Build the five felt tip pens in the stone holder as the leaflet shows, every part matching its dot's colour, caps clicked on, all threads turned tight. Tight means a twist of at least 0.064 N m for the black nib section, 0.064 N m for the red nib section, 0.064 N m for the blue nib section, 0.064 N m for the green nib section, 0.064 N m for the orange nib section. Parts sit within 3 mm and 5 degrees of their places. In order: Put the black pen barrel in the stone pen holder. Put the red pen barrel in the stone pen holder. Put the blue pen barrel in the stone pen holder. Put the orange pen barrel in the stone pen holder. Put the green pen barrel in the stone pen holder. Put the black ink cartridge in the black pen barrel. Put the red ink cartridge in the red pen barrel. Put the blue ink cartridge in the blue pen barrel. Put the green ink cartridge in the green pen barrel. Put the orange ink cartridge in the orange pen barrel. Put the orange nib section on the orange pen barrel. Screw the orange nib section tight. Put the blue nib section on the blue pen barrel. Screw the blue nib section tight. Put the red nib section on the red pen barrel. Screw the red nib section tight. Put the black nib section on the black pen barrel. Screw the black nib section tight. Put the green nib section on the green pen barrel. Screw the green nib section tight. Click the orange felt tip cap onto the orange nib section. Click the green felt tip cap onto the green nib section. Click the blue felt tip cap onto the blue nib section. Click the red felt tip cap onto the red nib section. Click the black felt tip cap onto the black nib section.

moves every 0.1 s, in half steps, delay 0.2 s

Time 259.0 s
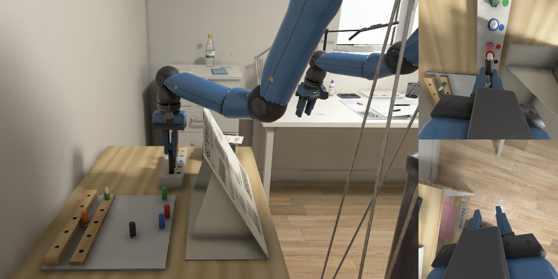C521 R597601588490595530590495544034e640532501 L473608505499600500595500469015e539555460

L502500501500612500500
L503500499500612500500
L503500499501614498500
L503500499501614498500
L503500499499606497510
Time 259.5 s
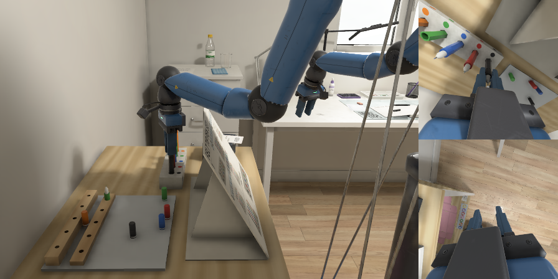C521 R597601588490595530590495544034e640532501 L473608505499600500517500401015e539555460

L501500498498566499508
hold
hold
L500498500501492498500
L499498502501454498500
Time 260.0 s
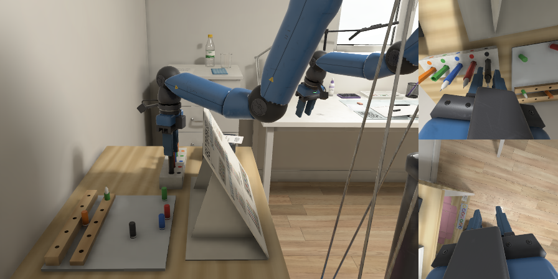C521 R597601588490595530590495543034e640532501 L473608505499600499467499406025e539555460

L500500500500412500500
L500500500499394502500
L500498500500390500500
L500498500502390501500
L500500500500390500500
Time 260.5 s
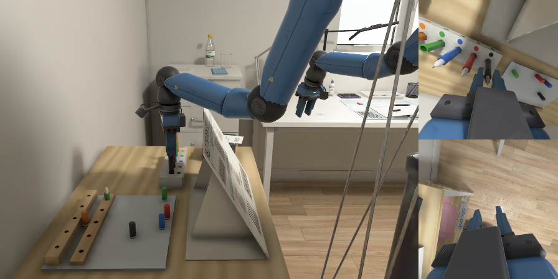C521 R597601588490595530590495544034e640532501 L473608505500600500531500405023e539555460

L500500500500390500500
L500500500500392500500
L501500498500392500500
L500498500500390500500
L500498500500390500500
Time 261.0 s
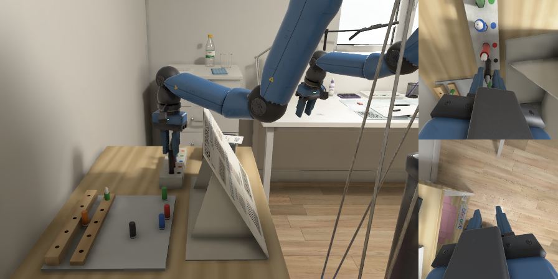C521 R597601588490595530590495544034e640532501 L473608505500600500600500490023e539555460

L500500500500398500484
L501500498500426500500
L500500500500458500500
L500500500500482500500
hold
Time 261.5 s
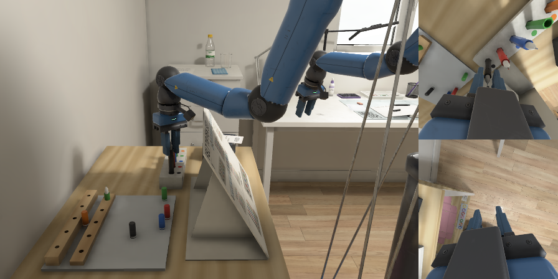C521 R597601588490595530590495544034e640532501 L473608505500600500577500564022e539555460

hold
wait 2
L500498500500548500500
L500498500500598500500
L500498500500612500500
L500498500500612500500
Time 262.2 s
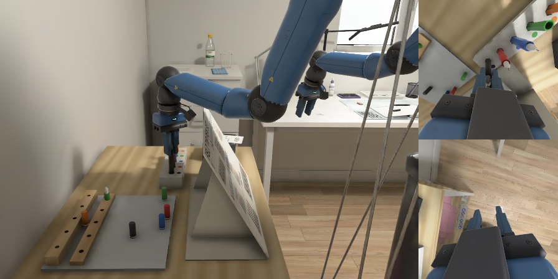C521 R597601588490595530590495544034e640532501 L473608505500600500585500553015e539555460

L500498500500614500500
L500498500500614500500
L502498501500614500500
L503500499500614500500
L501500498500614500500
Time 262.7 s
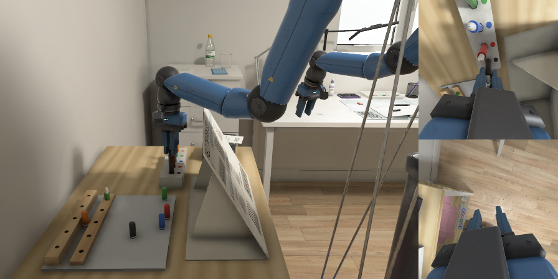C521 R597601588490595530590495544034e640532501 L473608505500600500580500441015e539555460

L501500498501614498500
L502500501501612498500
L502500501500604500510
L503500499500566500508
L503498499501524498500
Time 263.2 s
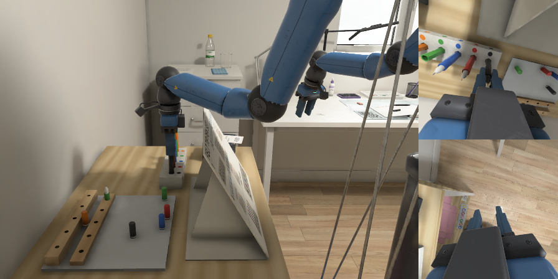C521 R597601588490595530590495544034e640532501 L473608505499600500486500401015e539555460

hold
hold
L498500499
L498500499500492500500
L500500500500452500500
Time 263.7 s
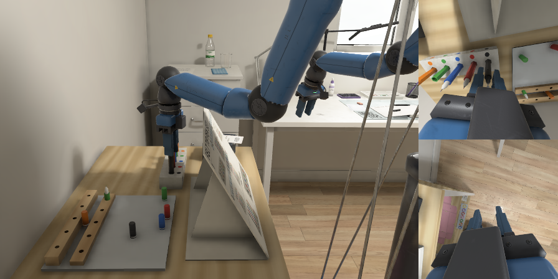C521 R597601588490595530590495543034e640532501 L473608505500600500466500406023e539555460

L500500500500410500500
L500498500500394500500
L500498500500392500500
L500500500500390500500
L500500500500390500500
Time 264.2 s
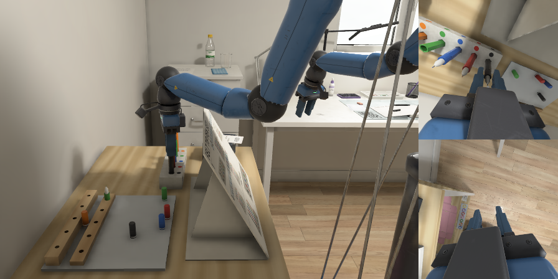C521 R597601588490595530590495544034e640532501 L473608505500600500541500409023e539555460

L500498500500390500500
L500498500500392500500
L501500498500392500500
L501500498500390500500
L500500500500390500500
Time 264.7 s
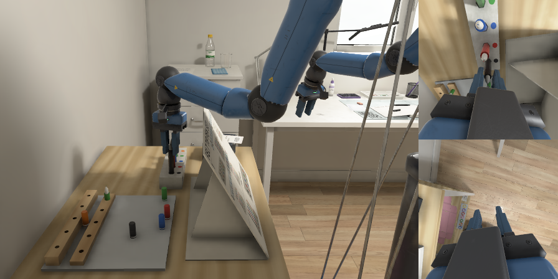C521 R597601588490595530590495544034e640532501 L473608505500600500600500490023e539555460

L500500500500398500484
L500500500500426500500
L500498500500458500500
L500498500500484500500
L500498500500496500500
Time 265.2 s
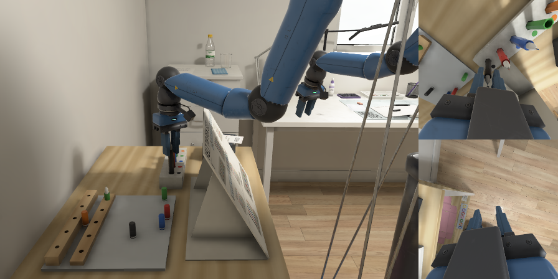C521 R597601588490595530590495544034e640532501 L473608505500600500579500562016e539555460

hold
hold
L501500498
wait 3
L500500500500548500500
L500500500500598500500
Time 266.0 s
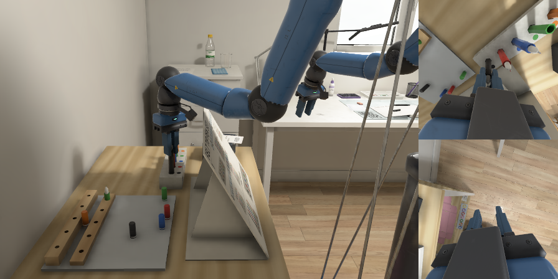C521 R597601588490595530590495544034e640532501 L473608505500600500576500565015e539555460

L500500500500612500500
L500500500500614500500
L502500501500614500500
L502500501500614500500
L502500501500614500500
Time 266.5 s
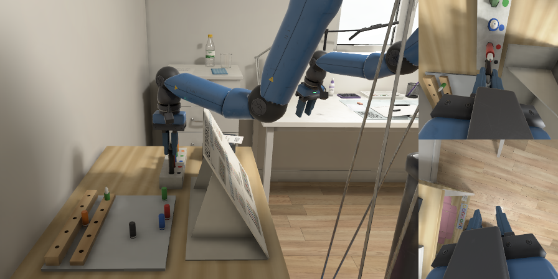C521 R597601588490595530590495544034e640532501 L473608505500600500595500469015e539555460

L500500500500612500500
L500500500500614500500
L503500499500614500500
L503500499500614500500
L500500500498606499510
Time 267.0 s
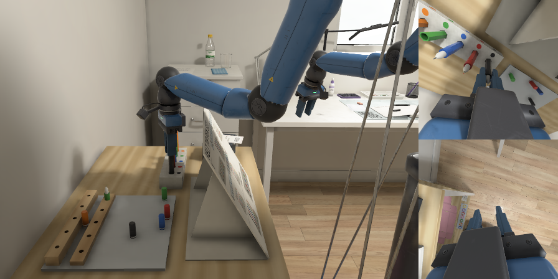C521 R597601588490595530590495544034e640532501 L473609505499600500517500401015e539555460

L500500500499564497508
L501498498501522498500
hold
L500498500500492500500
L500500500500458500500
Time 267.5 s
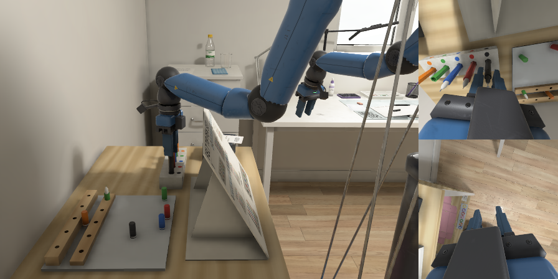C521 R597601588490595530590495544034e640532501 L473609505500600500466500406023e539555460

L500500500500422500500
L500500500500406500500
L500498500500404500500
L500498500500404500500
L500500500499402502500
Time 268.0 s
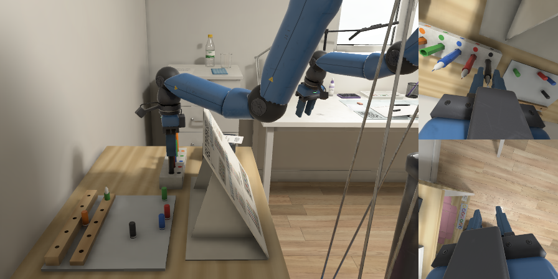C521 R597601588490595530590495544034e640532501 L473609505500600500533500406023e539555460

L500500500499402502500
L500500500500404500500
L500498500500404500500
L501498498500410500484
L501500498500434500500
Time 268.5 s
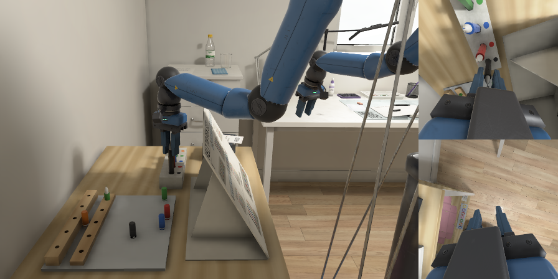C521 R597601588490595530590495544034e640532501 L473609505500600500592500462023e539555460

L500500500500462500500
L500500500500482500500
hold
hold
hold
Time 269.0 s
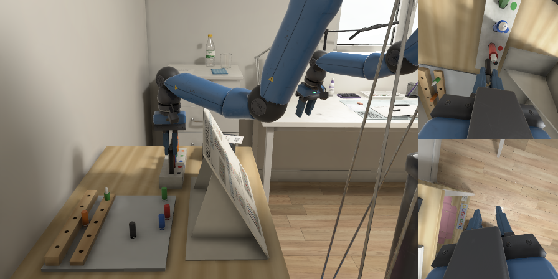C521 R597601588490595530590495544034e640532501 L473609505500600500600500505015e539555460

hold
L500500500500544500500
L500500500500588500500
L500500500500602500500
L500500500500602500500
L500500500500602500500
L502500501501602498500
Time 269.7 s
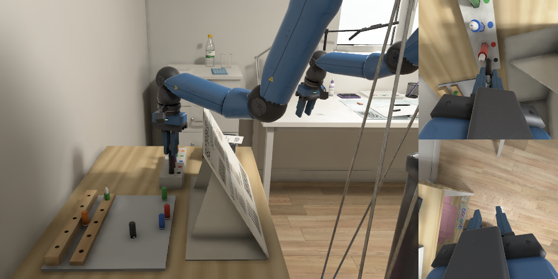C521 R597601588490595530590495544034e640532501 L473609505500600499584500446015e539555460

L502500501501602498500
L503500499501602498500
L501500498500602500500
L500500500500596500500
L500500500500560500500
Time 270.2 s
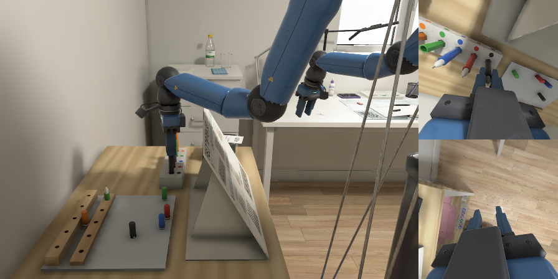C521 R597601588490595530590495544034e640532501 L473609505500600500503500400016e539555460

hold
L500500500500504500500
hold
L500500500500502500511
hold
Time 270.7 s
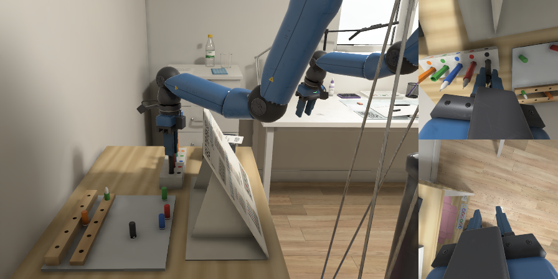C521 R597601588490595530590495544034e640532501 L473609505500600500467499406015e539555460

hold
hold
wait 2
L500480500500500500508
L500462500
L500454500
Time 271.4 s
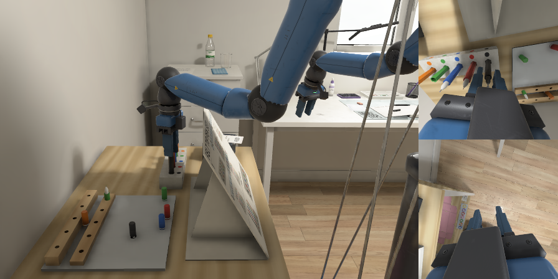C521 R597601588490595530590495544034e640532501 L473608505500600499467499406032e539555460

L500454500500498500500
L496456498500492500500
L492460494500484500500
L485472490499466497500
L476482486499448497500
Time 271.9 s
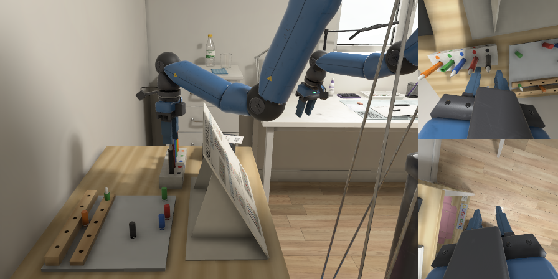C521 R597601588490595530590495544034e640532501 L473597505499600500469500405034e538555461

L472488484499440497500
L471492481499438497500
L471496481498438499500
L471496481496438498500
L471496481498438499500
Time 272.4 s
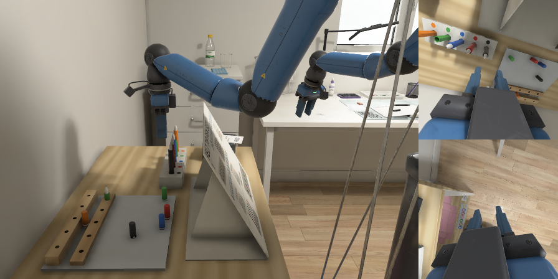C521 R597601588490595530590495544034e640532501 L466592501502600500522499402034e531552461

L469496482498436499500
L470498480498436499500
L470498480497438501500
L470500479497438501500
L470500479497438501500
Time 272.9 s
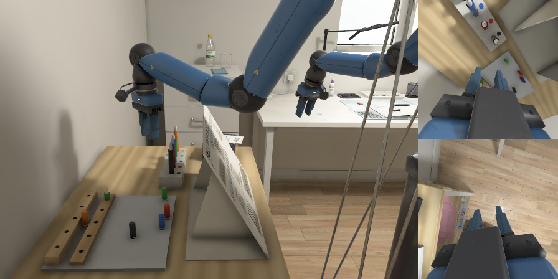C521 R597601588490595530590495544034e640532501 L458591496504600499570497428034e526550461

L470502479497438501500
L470506479497438501500
L469506478497436501500
L471508477497436501500
L472512475496438503500
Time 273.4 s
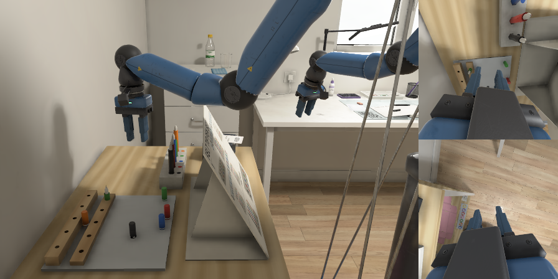C521 R597601588490595530590495544034e640532501 L450592490504600499598496481034e520547460

L471514477496438503500
L473516478498438504500
L476518477499438502500
L476518477499438502500
L476520477498436504500
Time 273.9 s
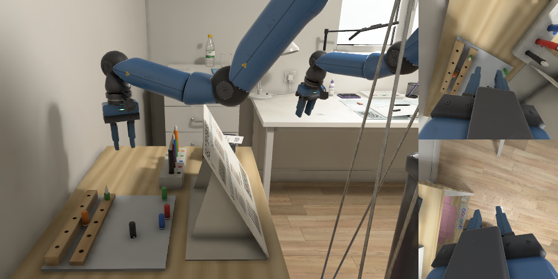C521 R597601588490595530590495544034e640532501 L441597483503600499589498546034e515544458

L478522478498438504500
L478520478499438502500
L478522478499438502500
L479526479501438503500
L480528481501440503500
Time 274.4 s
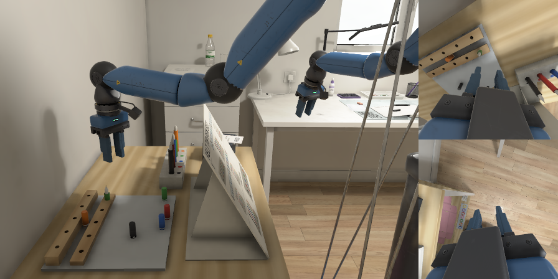C521 R597601588490595530590495544034e640532501 L435602478502600499552500585034e511542457

L484530483501444503500
L490532488501460503500
L495528493501478503500
L497514496
L499502497500498500500
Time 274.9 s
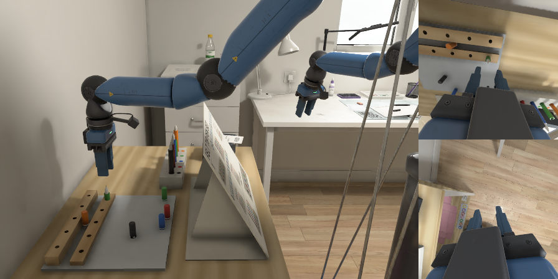C521 R597601588490595530590495544034e640532501 L430611473500600500501500600034e507539455

L500498500
hold
hold
L500500500
R500504500 L500504500
R500512500e500514500 L500512500e500514500
